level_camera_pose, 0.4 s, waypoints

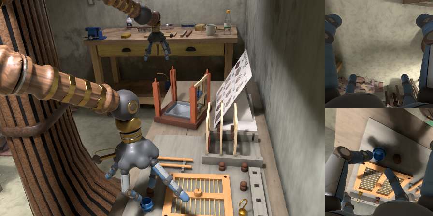R -94 592 653, 10 99 -6, 53 0 85, 46, tips 0 -32 178, 144 0 159, 0 33 179, -143 0 160. L -72 568 2071, 0 100 0, 62 0 -79, 195, tips 0 110 179, 110 0 179, 0 -110 179, -110 0 179. Camera 673, -3 44 90, 100 7 0
R477648413510599494553500585046t500500500i500500500m500500500r500500500 L482642768500600500562500421195t500500500i500500500m500500500r500500500

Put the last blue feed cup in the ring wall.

R477658412510599494553500585046i503500498r496500496
